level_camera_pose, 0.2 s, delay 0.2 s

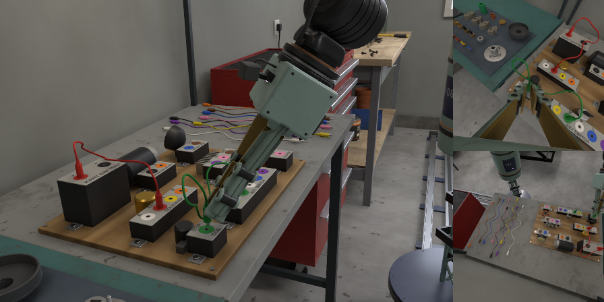R -25 306 596, -55 83 -3, -8 -1 100, 11. Base. Camera 397, -2 34 94, 100 5 0
R494577399445583497492499600011 B500500500

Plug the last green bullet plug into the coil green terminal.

R493579399445583496492499600000
